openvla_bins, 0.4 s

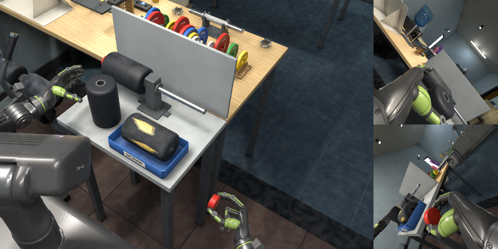R 90 242 1117, -82 -44 36, 57 -60 57, 39, tips 17 19 124, 25 73 126, 6 73 125, -10 43 56, -22 42 51. L -345 -137 1218, 98 -12 14, 18 75 -64, 96, tips 15 31 111, 21 -124 112, 3 -125 113, -13 -126 109, -30 -121 88. Base. Camera 1011, 3 -67 -75

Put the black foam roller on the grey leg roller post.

128 128 128 128 128 128 66 128 128 128 128 128 128 128 128 128 128 128 128 128 128 128 129 164 166 127 128 127 255 128 128 128 128 128 128 128 128 128 128 128 128 128 128 128 128 128 128
